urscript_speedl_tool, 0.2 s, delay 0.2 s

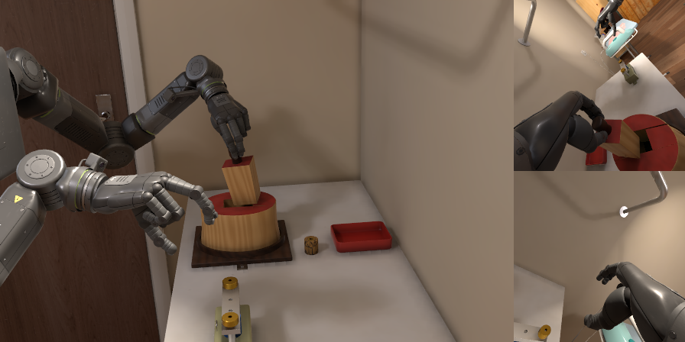R -123 373 767, 63 77 -12, 75 -64 -14, 70, tips 15 4 125, 23 89 126, 6 89 125, -10 40 66, -22 39 59. L -76 416 1249, 26 95 -19, -27 26 93, 19, tips 11 -28 124, 19 -63 125, 4 -62 125, -10 -43 56, -22 -42 50. Base. Camera 653, -2 35 94, 100 6 0

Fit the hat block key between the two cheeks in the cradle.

speedl(in_tool([0.000, 0.000, 0.000, 0.00, 0.00, 0.00]), a=5) # right
rq_move(68) # right
set_thumb([0.000, 0.000, 0.000]) # right
set_index([0.000, 0.000, 0.000]) # right
set_middle([0.000, 0.000, 0.000]) # right
set_ring([0.000, 0.000, 0.000]) # right
set_little([0.000, 0.000, 0.000]) # right
speedl(in_tool([0.011, 0.006, 0.004, -0.03, 0.07, -0.02]), a=5) # left
rq_move(245) # left
set_thumb([0.000, 0.000, 0.000]) # left
set_index([0.000, 0.000, 0.000]) # left
set_middle([0.000, 0.000, 0.000]) # left
set_ring([0.000, 0.000, 0.000]) # left
set_little([0.000, 0.000, 0.000]) # left
set_base([0.000, 0.000, 0.00])
